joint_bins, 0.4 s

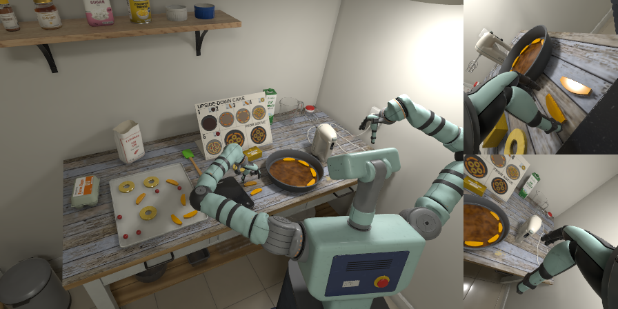R joints 137 81 -76 108 -118 113 -158, 470 -198 342, 0 0 -100, 100 0 0, 81, tips 13 -10 103, 18 89 104, 3 90 105. L joints 71 74 -51 92 136 -78 -26, 547 246 40, -1 0 -100, -23 97 0, 49, tips 13 3 104, 12 -81 105, 6 -36 62. Torso joints 165. Base. Camera -411 458 964, 78 -9 -62, -9 -100 4

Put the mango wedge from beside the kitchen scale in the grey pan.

128 128 128 128 128 128 128 255 128 128 128 128 128 128 128 128 128 118 124 128 127 120 136 119 155 128 128 128 128 128 128 128 128 128 128 128 128 128
